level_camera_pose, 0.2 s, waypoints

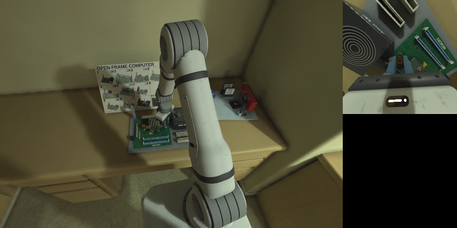R -34 721 527, 0 100 0, -56 0 -83, 19. Camera 778, 0 77 64, 100 0 0
R492680382500600500444500417019

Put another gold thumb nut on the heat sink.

R492681382500600500436499423000
